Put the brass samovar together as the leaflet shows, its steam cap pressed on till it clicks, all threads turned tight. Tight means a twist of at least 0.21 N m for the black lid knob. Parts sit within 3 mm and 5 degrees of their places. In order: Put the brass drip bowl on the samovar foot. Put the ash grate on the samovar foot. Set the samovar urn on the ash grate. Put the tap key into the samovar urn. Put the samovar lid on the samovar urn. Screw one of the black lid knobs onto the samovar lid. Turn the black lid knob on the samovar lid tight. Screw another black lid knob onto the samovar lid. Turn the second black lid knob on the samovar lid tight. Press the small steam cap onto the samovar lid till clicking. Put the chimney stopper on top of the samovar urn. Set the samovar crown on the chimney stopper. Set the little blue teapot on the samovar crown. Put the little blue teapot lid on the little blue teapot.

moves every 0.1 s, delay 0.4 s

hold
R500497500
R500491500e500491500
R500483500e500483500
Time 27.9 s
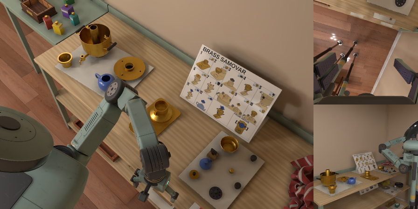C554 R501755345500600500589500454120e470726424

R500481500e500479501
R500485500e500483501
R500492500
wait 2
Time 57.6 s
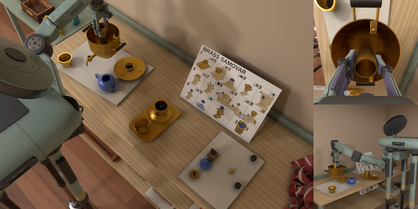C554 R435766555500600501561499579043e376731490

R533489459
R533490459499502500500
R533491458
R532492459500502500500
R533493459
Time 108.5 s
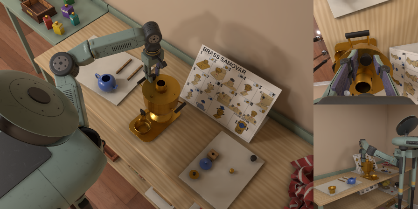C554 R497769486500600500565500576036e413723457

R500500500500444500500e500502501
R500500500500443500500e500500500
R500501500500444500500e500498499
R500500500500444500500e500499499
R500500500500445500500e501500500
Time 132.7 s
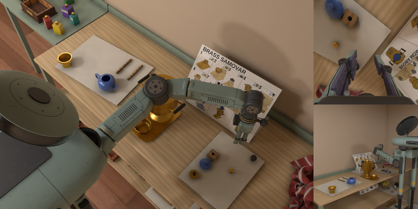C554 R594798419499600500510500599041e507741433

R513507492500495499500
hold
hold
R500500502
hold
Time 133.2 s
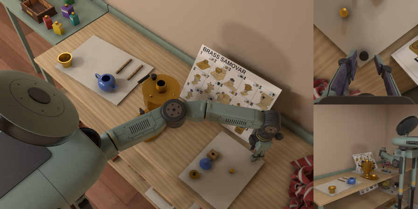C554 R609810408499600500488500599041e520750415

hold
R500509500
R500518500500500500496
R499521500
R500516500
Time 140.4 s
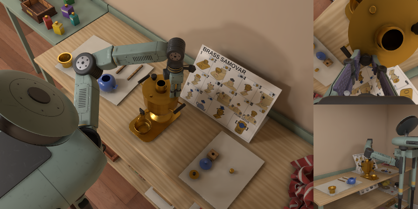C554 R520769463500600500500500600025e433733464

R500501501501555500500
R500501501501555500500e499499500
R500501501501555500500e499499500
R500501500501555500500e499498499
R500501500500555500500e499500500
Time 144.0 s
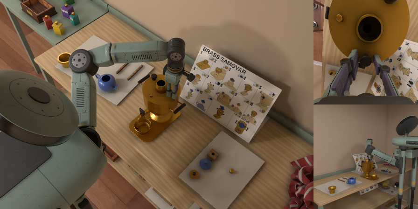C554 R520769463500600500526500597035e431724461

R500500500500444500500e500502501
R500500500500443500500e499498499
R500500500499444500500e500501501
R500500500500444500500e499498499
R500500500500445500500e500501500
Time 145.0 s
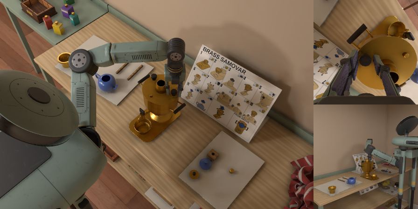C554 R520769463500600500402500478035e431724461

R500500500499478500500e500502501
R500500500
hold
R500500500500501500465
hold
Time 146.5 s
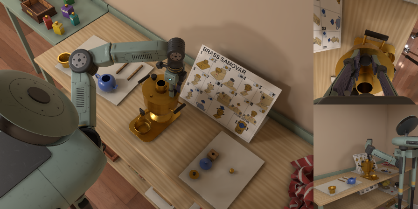C554 R520769463500600500449500414025e431724461

R500500500500553499500
R500500500500552499500
R500500500500551500500e500505502
R500500500500552500500
R500500500500552499500e498499499
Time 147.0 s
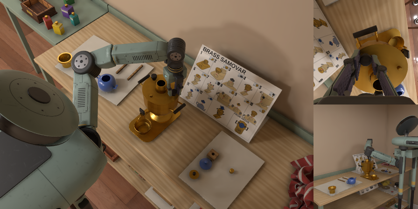C554 R520769463500600500403500476025e432731464

R500500500500553499500e498499499
R500500501500552499500
R500500501500553500500e499500500
R500500500500552500500
R499500500500551500500e498497499
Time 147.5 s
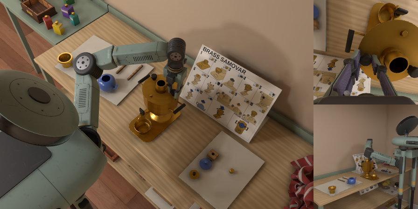C554 R520769463500600500419500558025e433732464

R499500500500552500500e498499500
R499500501500552500500
R500500501500551500500e500500500
R500501501500552500500
R499500500501552500500e498495498
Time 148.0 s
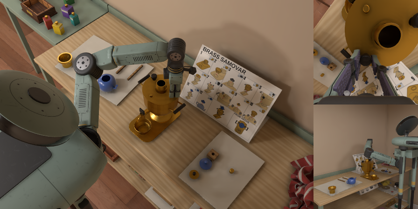C554 R520769462500600500512500599025e433732464

R499500500501552500500e499497499
R499500500501552500500e499497499
R500501501500553500500e499497499
R500501501500553500500
R500500500501553500500e500500500
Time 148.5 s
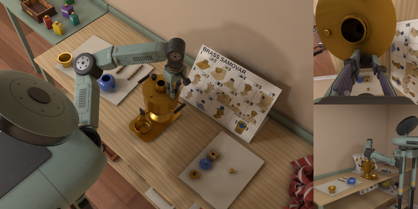C554 R520769462500600500588500548025e433733464

R500500500501552500500e499498499
R499500500500552500500e498498499
R499500500500552500500e498498499
R500500500500551500500
R500500500500540500500
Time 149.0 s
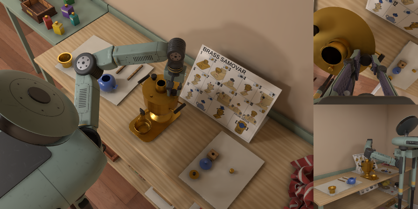C554 R520769463500600500593500463025e433733465

R500500500500521500500
hold
hold
R500500500500500500510
hold
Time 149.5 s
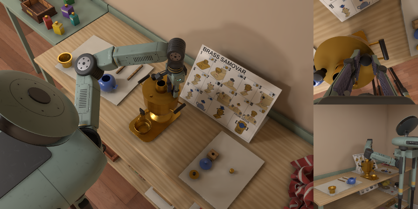C554 R520769462500600500534500406025e434735465

hold
hold
R500500500500496500500
R500500500500477500500
R500500500500457500500
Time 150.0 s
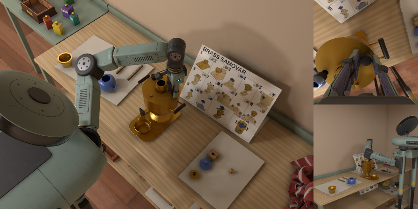C554 R520769462500600500533500406033e434735465

R500500500500446500500e493481493
R500500500500445500500
R500500500500444500500
R500500501500444499500
R500499501500444499500e498493497
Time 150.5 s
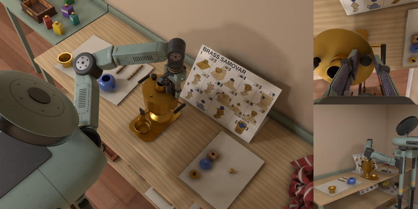C554 R520769462500600500569500428035e433732464

R500499500500445500500e500499500
R500500500499445500500e501502501
R500501500499444500500e499500500
R500500500500445500500e500502501
R500500500500445500500e500499500
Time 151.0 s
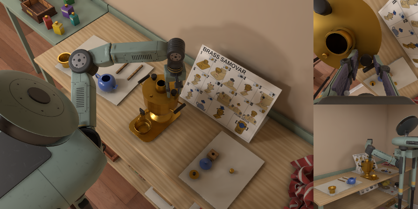C554 R520769463500600500595500532035e431724461

R500500500500444500500e500501500
R500500500500444500500e499499499
R500500500500445500500e500500500
R500500500500444500500e499499500
R500500500500444500500e500502501
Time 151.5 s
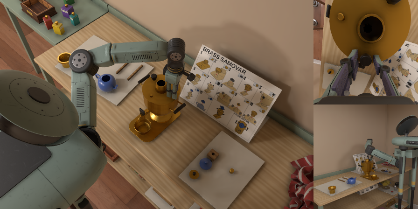C554 R520769463500600500531500595035e431724461

R499500500500445500500e499500500
R500500500500444500500e500501500
R500500500500444500500e500498499
R500500500499444500500e500502501
R500500500500445500500e499499500
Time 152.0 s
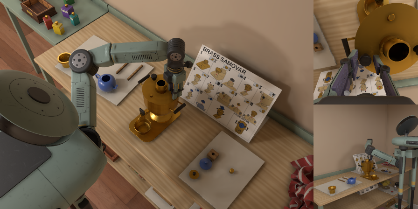C554 R520769463500600500428500569035e431724461

R500500500500444500500e500501500
R500500499500444500500e500499499
R500500500500444500500e500502501
R500500500500449500500
R500500500499468500500
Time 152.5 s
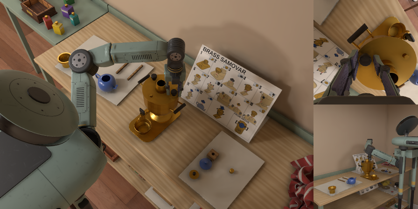C554 R520769463500600500404500474035e431724461

R500500500500487500500
hold
R500500500500500500465
hold
hold
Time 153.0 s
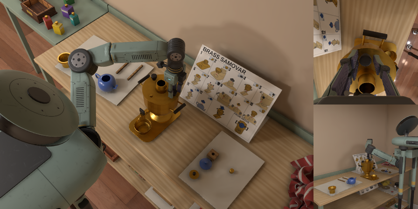C554 R520769463500600500443500418035e430722460

hold
hold
hold
hold
hold
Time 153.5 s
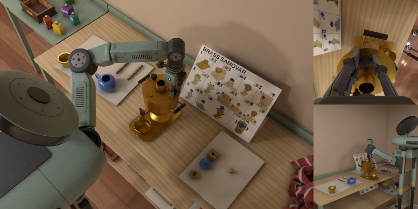C554 R520769463500600500444500417026e430722460

R500500500500504500500
R500500500500523500500
R500500500500544500500
R500500500500554500500e504521509
R500500500500556500500
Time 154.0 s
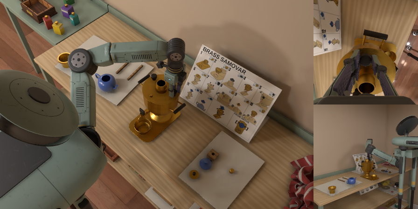C554 R520769463500600500443500418025e430722460

R500500500500556500500
R500500500500556500500e502509504
R499500500500556500500e500503501
R499500500500555500500e500503501
R499500500500555500500e499500500
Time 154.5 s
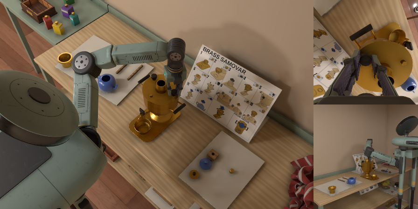C554 R520769463500600500400500496025e433731464

R500500501500556500500
R500500501500556500500e499498499
R500500501500556500500
R499500500500555500500e498498499
R500500500500555500500e498497499
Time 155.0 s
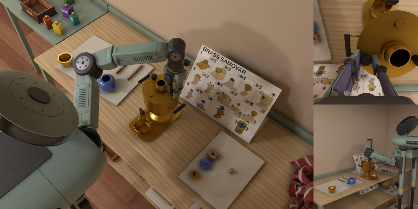C554 R520769462500600500445500584025e433733465

R499500500500556500500e499500500
R500500501500556500500e499499500
R500500501500556500500
R500500500500555500500e498498499
R499501500500555500500
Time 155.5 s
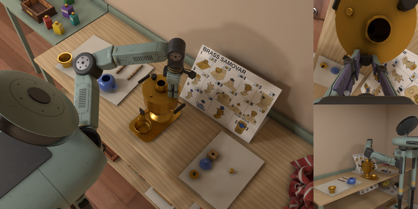C554 R520769462500600500543500590025e433733464

R499500500500556500500e498498499
R499500500501556500500e498497499
R500500500501555500500e499502501
R500500500500556500500e499499500
R500500500500556500500
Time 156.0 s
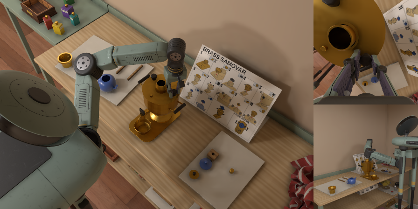C554 R520769463500600500600500509025e433733464

R499500500500556500500e498498499
R500500500500553500500e499498499
R500500501500532500500
R500500501500512500500
hold
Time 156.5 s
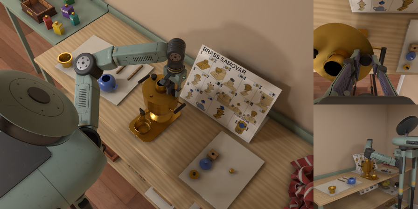C554 R520769462500600500559500419025e433733465

hold
R500500500500500500510
hold
hold
hold
R500500500500496500500
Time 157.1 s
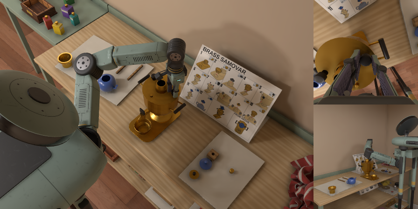C554 R520769463500600500534500406025e433733465

R500500500500477500500
R500500500500457500500
R500500500500446499500
R500500500500444499500e494480492
R500500500499445500500
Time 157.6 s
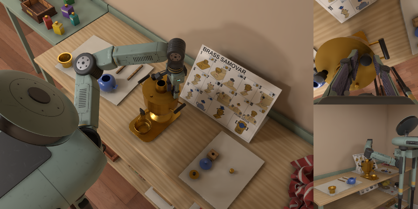C554 R520769463500600500536500407035e433733465

R500500500499444500500e499492496
R500500500500445500500e499497498
R500500500500444500500e500502501
R500499500500445500500
R500500500500444500500e500502501
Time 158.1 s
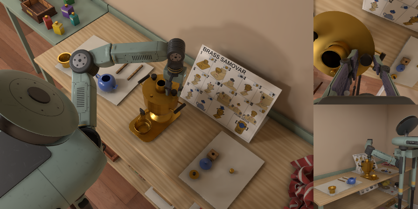C554 R520769463500600500598500481035e431724461

R500500500500445500500
R500500500500444500500e500504502
R500499500500444500500
R500500500500443499500e499503501
R499500501500445500500e499500500
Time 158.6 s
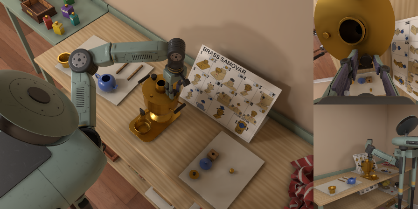C554 R520769463500600500567500574035e431723460

R499500500500445500500e500504502
R500500500500444500500e500502501
R500501500500445500500e501503501
R500500500500444500500
R500500500499444500500e500500500
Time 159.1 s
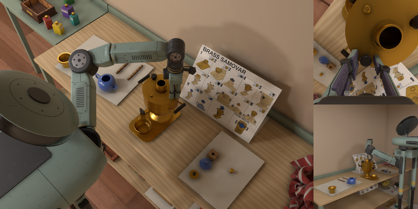C554 R520769463500600500470500596035e431724461

R500500500500445500500e500503502
R500501500500445500500e501505502
R500500499500445500500e500500500
R500500499500445500500e500502501
R500500500500444500500
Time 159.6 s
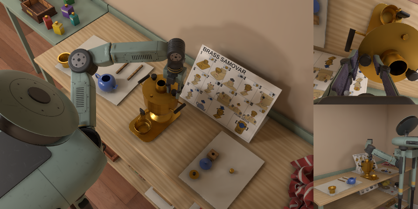C554 R520769463500600500403500524035e431724461

R501500500499447500500
R500499500500467500500
Re499499499
hold
R500500500499500500465
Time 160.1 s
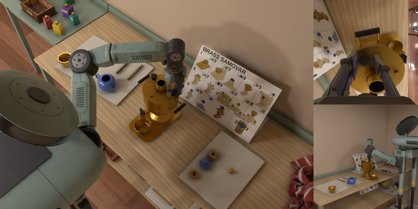C554 R520770463500600500429500430035e430721459

hold
hold
hold
hold
hold
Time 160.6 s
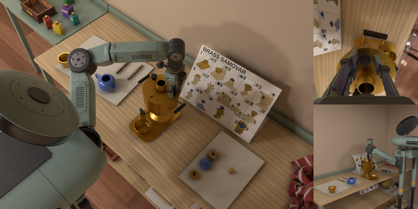C554 R520769463500600500444500417032e430721459

hold
hold
R500501500500504500500
R500501500501523500500
R500501500501544500500
